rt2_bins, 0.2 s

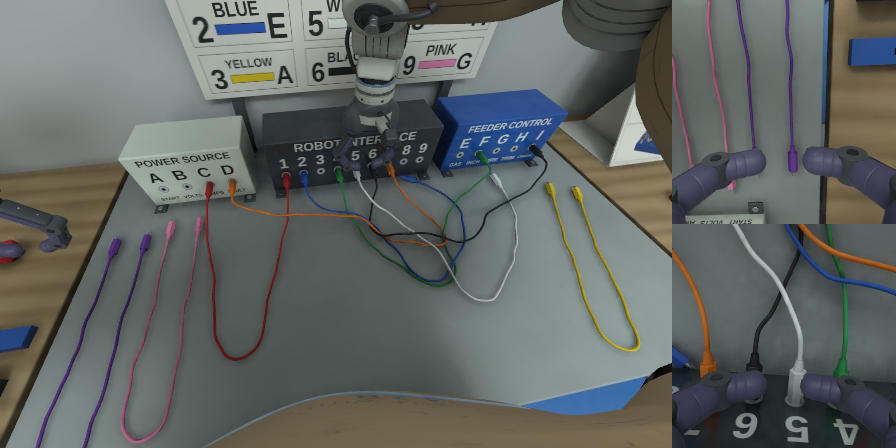R 487 -140 70, 1 -1 -100, -3 100 -1, 21, tips 0 -19 130, 0 18 131. L 344 341 125, 0 0 -100, 0 100 0, 23, tips 0 20 131, 0 -19 131. Base. Camera 109 -11 414, 59 -11 -80, -18 -98 0

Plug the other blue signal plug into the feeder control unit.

0 123 98 131 128 129 150 209 128 128 128 128 127 128 128 127 128 128 128 128 209 128 128 128 128 128 128 128 128 128
